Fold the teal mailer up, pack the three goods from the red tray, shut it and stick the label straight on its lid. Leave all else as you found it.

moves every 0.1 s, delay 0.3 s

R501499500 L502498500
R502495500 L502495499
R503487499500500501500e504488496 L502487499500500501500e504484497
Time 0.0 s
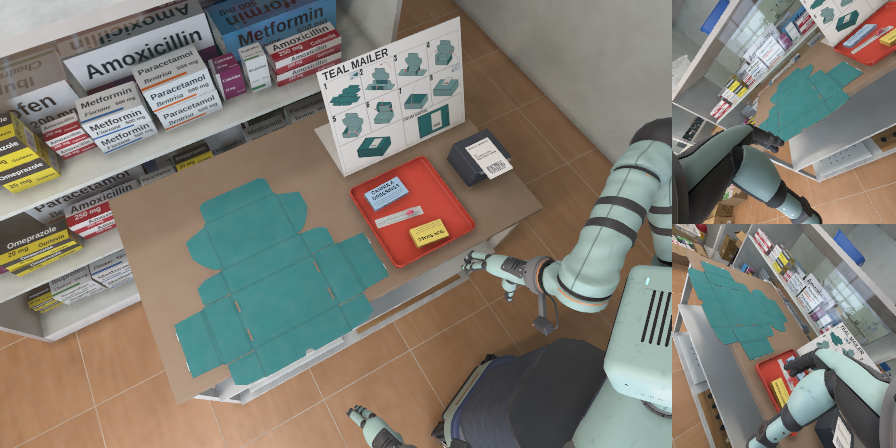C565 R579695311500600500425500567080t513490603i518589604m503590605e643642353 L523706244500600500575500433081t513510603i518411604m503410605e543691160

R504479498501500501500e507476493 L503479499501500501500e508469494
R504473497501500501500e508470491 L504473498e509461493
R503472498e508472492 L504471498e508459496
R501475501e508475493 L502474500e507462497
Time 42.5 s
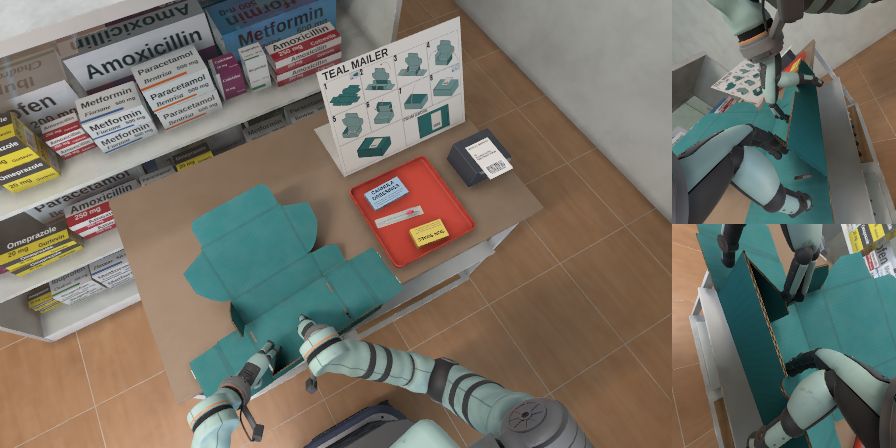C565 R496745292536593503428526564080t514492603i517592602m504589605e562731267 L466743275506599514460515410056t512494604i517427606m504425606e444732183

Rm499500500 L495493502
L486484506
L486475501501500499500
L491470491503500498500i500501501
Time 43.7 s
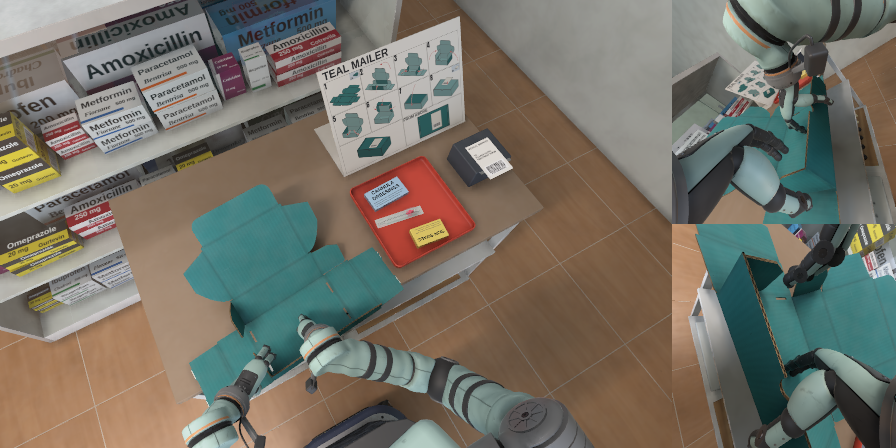C565 R496745292536593504428525564080t513494603i518588605m503590605e562731267 L467730271506599516466517407055t512494604i518427606m503427606e443731185

hold
hold
hold
L489500483506504498500e503500468
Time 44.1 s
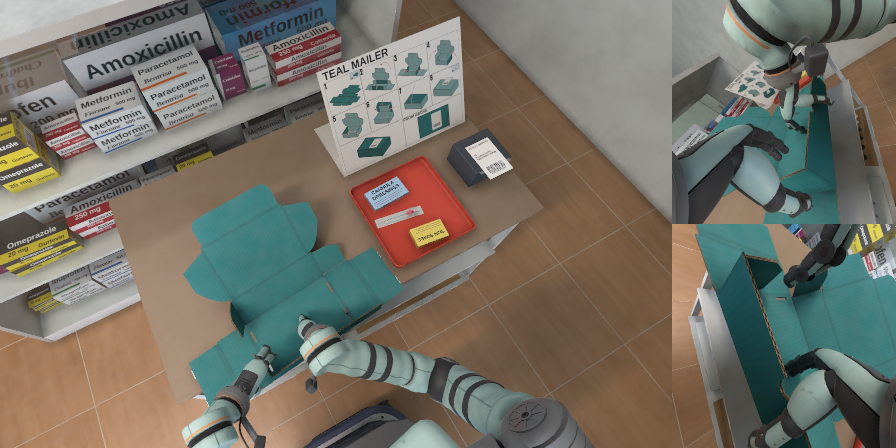C565 R496745292536593504428525564080t513494603i518588605m503590605e562731267 L467730271506599516466517407055t512494604i518427606m503427606e443731185

L476501465512507495500t500503500i500497500m500497500e504495437
L473502460515507493500e509490430
L475503463515506493500e516488437
L477507468516502494500t500503500i500497500m500497500e525490448
Rt501500500 L480512472516499494500t500503500e533493458
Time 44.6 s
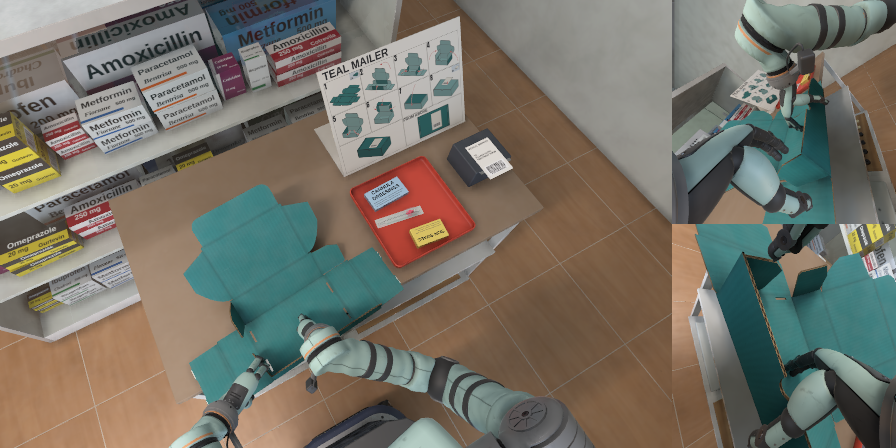C565 R496745292536593504428525564080t513494603i518587605m503590605e562731268 L462730264511596524462526411056t512495604i518426606m503427606e443730171

L482520475515497493500t500504500i500497500m500496500e538496470
Ri502486503 L483527478515496493500e540498482
L486533480515495494500t500504500i500496500m500496500e539502494
L489537484515495494500e534506504
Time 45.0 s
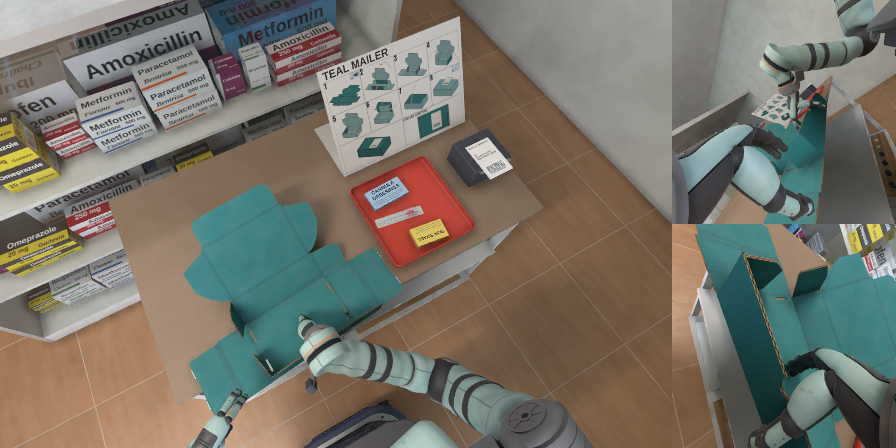C565 R496745292536593504428525564080t513494603i518587605m503590605e562731267 L453733252521588543461548421062t512498604i518423606m503423606e454726147

Rt499500500 L494536490515495495500t500505500i500495500m500496500e524507510
L498535496514495496500t500503500i499497500e512507511
L499533500512496496500t501505499i499496499m500495499
L498531503510496496500t501503500
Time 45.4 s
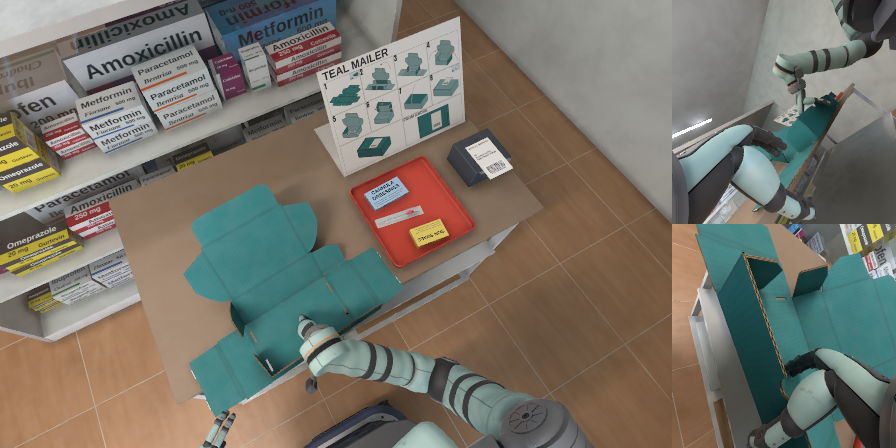C565 R496745292536593504428525564080t514494603i518587605m503590605e562731268 L445748242527570566474572435071t512503604i518419606m503419606e471727144

L497529507510496497500t500505499i500496499m500494500
L496527512509497498500t500503499
L497517520505498499500
L499507527502498499500
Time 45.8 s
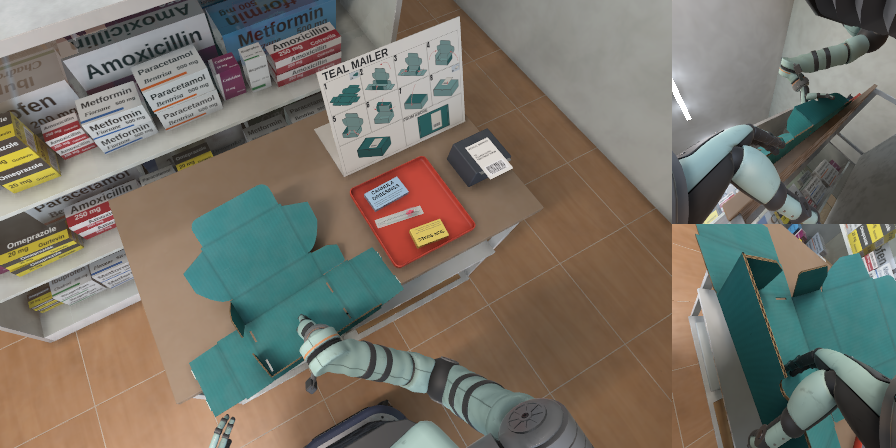C565 R496745292536593504428525564080t513494603i518587605m503590605e562731268 L444762242526553581484585449081t513507604i517414605m503414605e475731151

L500501530
L501497529
L501483518
L500468506499502501500
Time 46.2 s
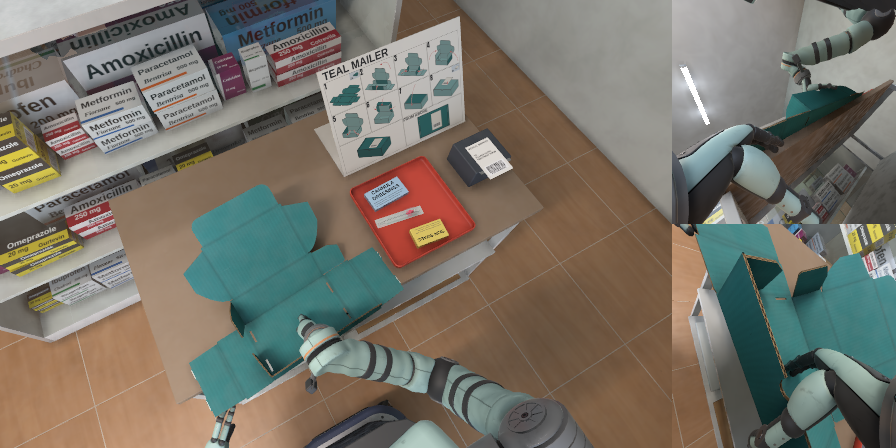C565 R496745292536593504428525564080t513494603i518587605m503590605e562731268 L442770251525543587488590458081t513511603i518411604m503410605e473735163

L499463500499506501500
L499465501498510501500m501500500
L500469503496514502500
L501473504494516502500
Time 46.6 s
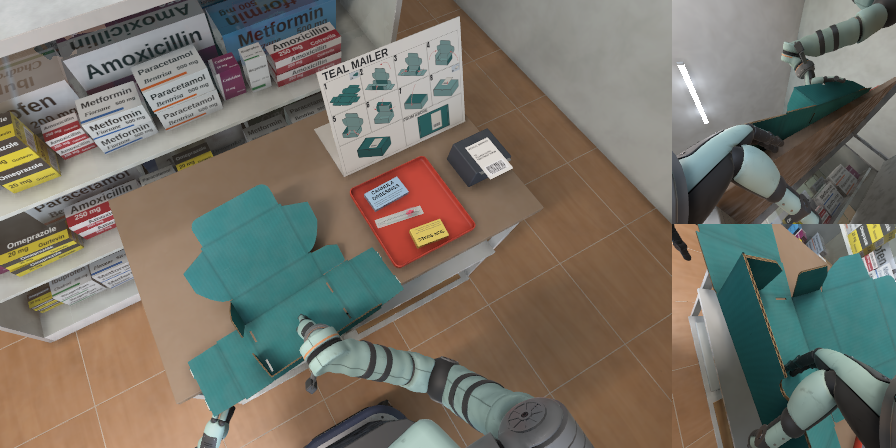C565 R496745292536593504428525564080t513494603i518587605m503590605e562731268 L442766259525544586488590458081t513510603i518411604m503410606e472736166

L502475506494517503500m500499499
L503478508494516504500i500498499
L503487506496509502500m500499499
L502495502i501496499
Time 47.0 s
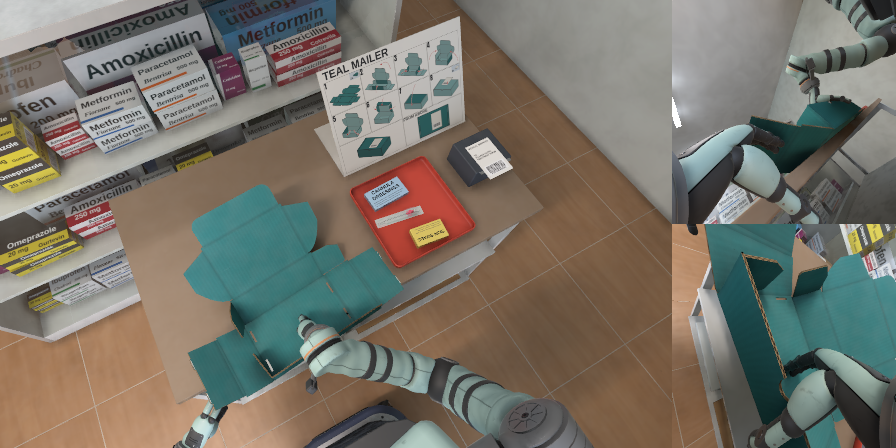C565 R496745292536593504428525564080t514494603i518587605m503590605e562731267 L443750259540551576477586455081t513510603i517413605m504412606e460733162

Ri502488502
Li501496499
hold
hold
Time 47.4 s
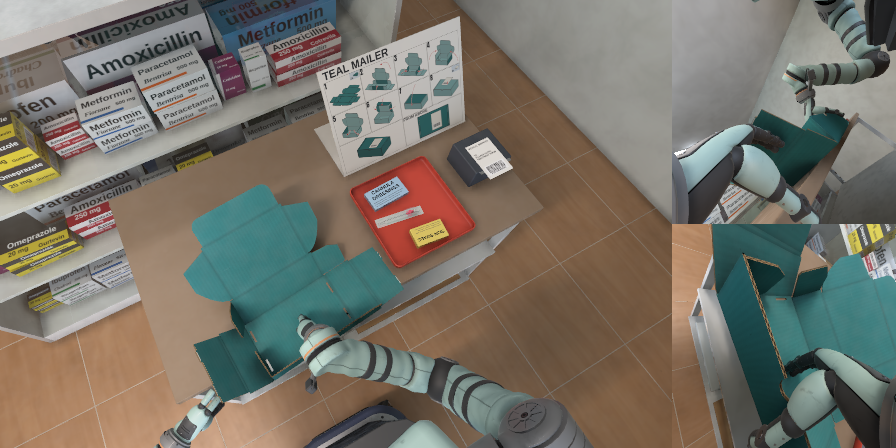C565 R496745292536593504428525564080t513494603i518586605m503590605e562731268 L443745261549556567467583454081t513510603i517413605m504411605e450731163

Li500497499
hold
hold
hold
Ri501488502
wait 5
Li500497498
hold
hold
hold
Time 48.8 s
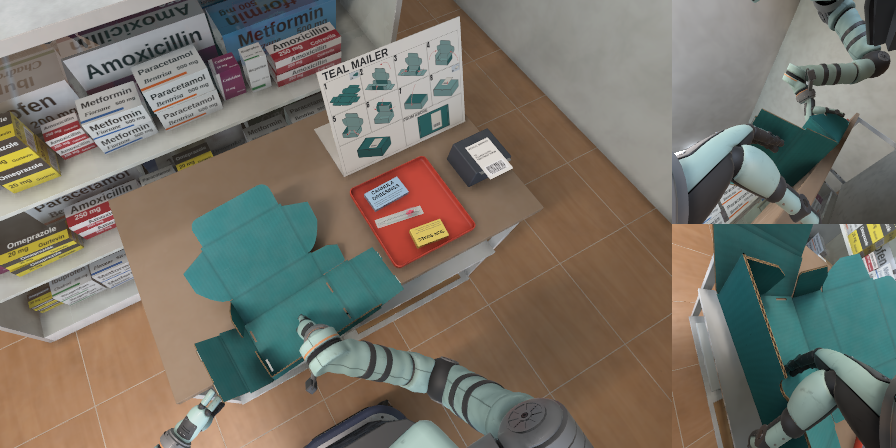C565 R496745292536593504428525564080t513494603i517586605m503590605e562731268 L444745261549556567467583454081t513510603i518411604m504410605e451731163

Ri502488503
Li501495498
hold
Ri502488502
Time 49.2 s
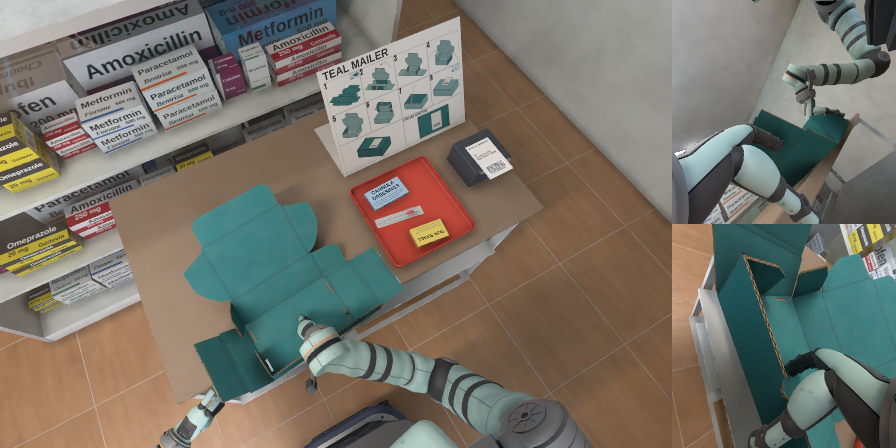C565 R496745292536593504428525564080t513494603i517586605m503590605e562731268 L443745261549556567467583454081t513510603i517412605m504410605e451731163

Li501495498
Li501495498
hold
hold
hold
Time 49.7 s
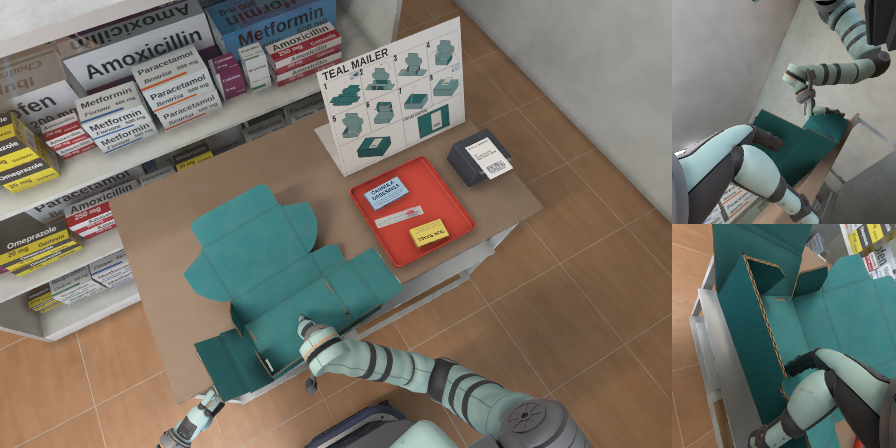C565 R496745292536593504428525564080t513494603i518586605m503590605e562731267 L443745261549556567467583454081t513510603i518411604m504410605e451731163

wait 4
Li500497499
hold
hold
Li500498499
hold
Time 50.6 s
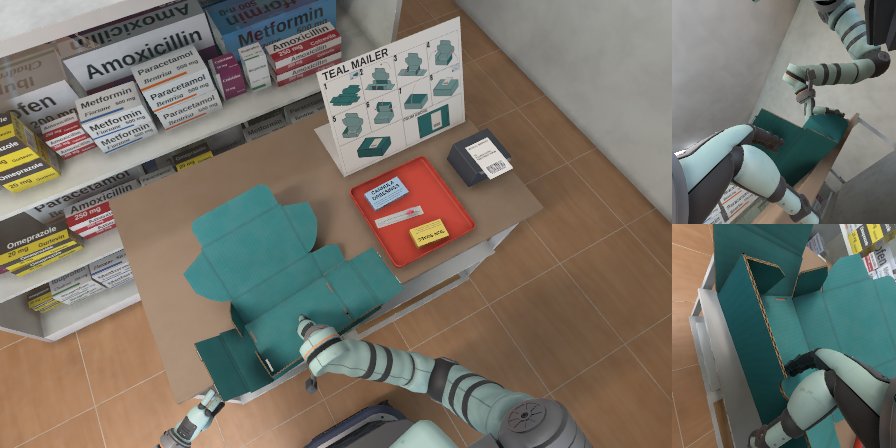C565 R496745292536593504428525564080t513494603i518586605m503590605e562731268 L444745261549556567467583454081t513510603i518410604m504410605e451731163

hold
Li500499499
Li500499500
hold
Li500499500
Li500500499
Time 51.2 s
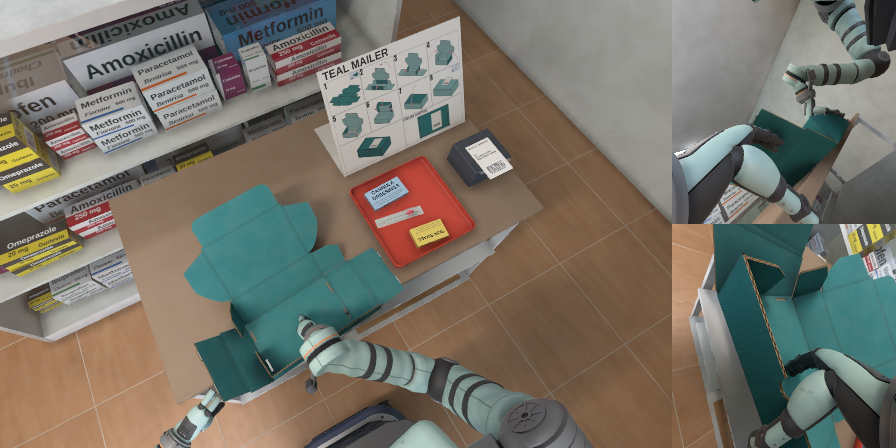C565 R496745292536593504428525564080t513494603i518586605m503590605e562731268 L444745261549556567467583454081t513510603i518410603m504410605e451731163

hold
Li500500499
L505495503497497496500
L509491507493493491500i500501500
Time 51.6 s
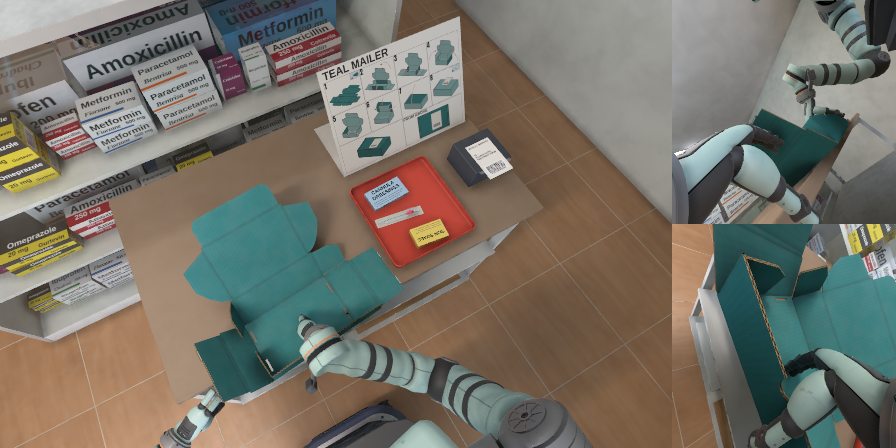C565 R496745292536593504428525564080t513494603i518586605m503590605e562731268 L444745261549556567467583454081t513510603i518411604m504410605e451731163

L511489508491491489500i500503501
L511490509491490488500i500505502
Rt501500500 L510491509490491488500i500505502
L509491509490491488500i500504502
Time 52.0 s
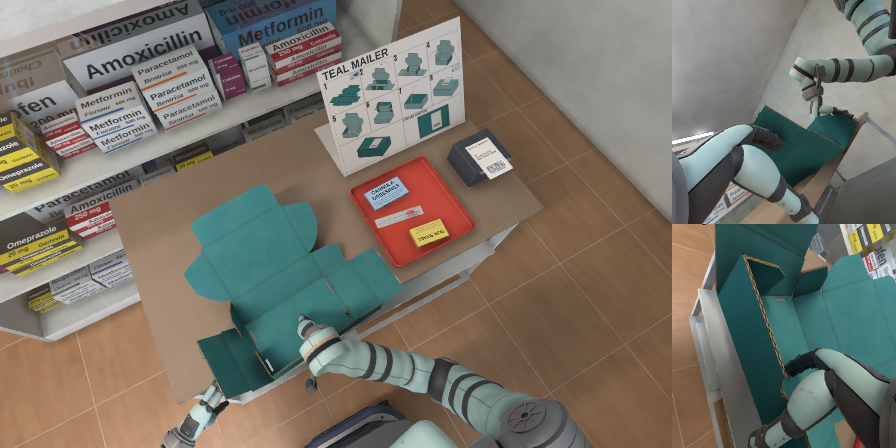C565 R496745292536593504428525564080t513494603i518586605m503590605e562731268 L446743263549556566478582447081t513510603i518413604m504410605e452731162

L508493510490491488500e498497494
L508494510490492488500e494496496
L507494510489492488500i500499499e492496498
L506494511489492488500i500497499
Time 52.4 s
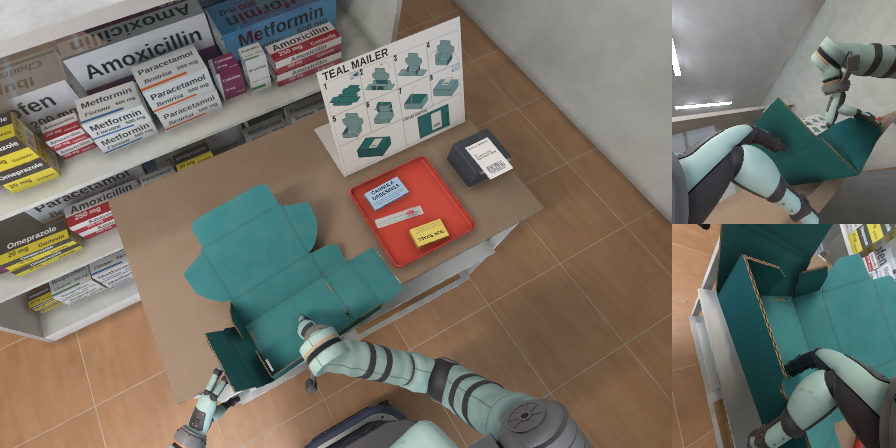C565 R496745292536593504428525564080t514494603i518586605m503590605e562731268 L450740267551557565502574433081t513510603i517420606m504410605e456731159

Rt499500500 L505495512489493488500
L505496512488493488500i500496499
L504496512488493488500e496502509
L503497512488493488500e505507514
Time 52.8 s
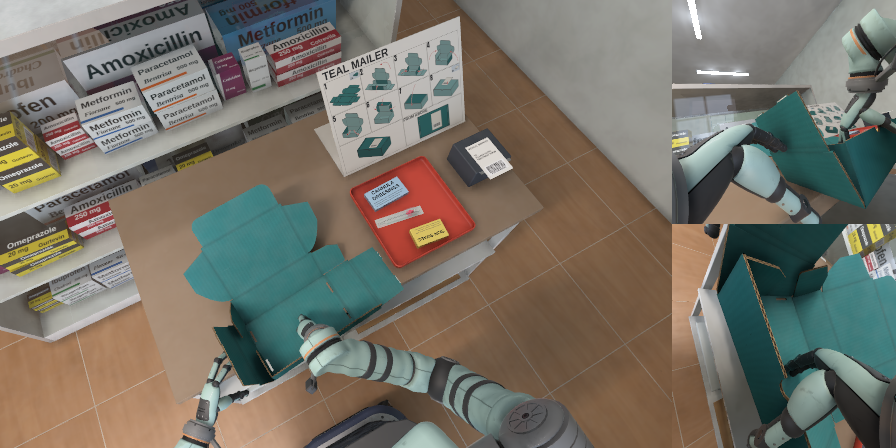C565 R496745292536593504428525564080t514494603i518586605m503590605e562730268 L452738271554558561523560423081t513510603i517421606m504410605e452730157

L502498512488494488500i501499500e508508516
L501498513488494488500e508508519
L500499513487494488500e506507520
L499499513487495488500i500501500e502506521
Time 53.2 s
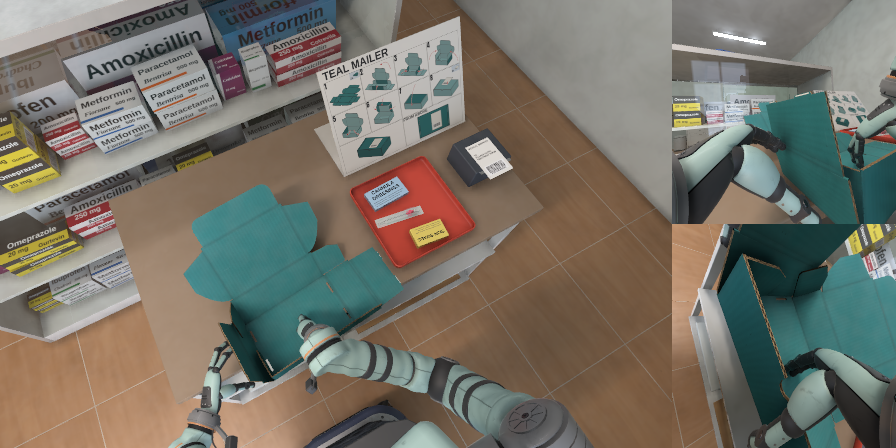C565 R496745292536593504428525564080t513493603i518586605m503590605e562731268 L453736276559558557541539418081t513511603i517418605m504410605e450730161

L497499514487495488500
L496500515487495488500i500501500
L493501518486495488500i501502501
L489504523486496489500i501501500
